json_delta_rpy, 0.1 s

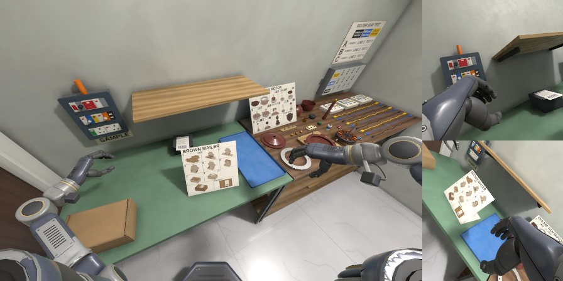R 427 -337 243, 12 12 -99, 70 70 17, 62, tips 15 8 124, 20 85 125, 4 86 125, -12 85 122, -27 85 110. L 495 430 189, 69 -39 -62, -70 -14 -70, 30, tips 15 -24 124, 21 -69 125, 4 -69 125, -13 -70 121, -28 -72 109. Base. Head 0 43. Camera 117 -2 671, 73 0 -68, 0 -100 0

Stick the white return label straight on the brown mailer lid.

{"base": {"forward": 15.4, "left": -22.5, "turn_left": -0.9}}
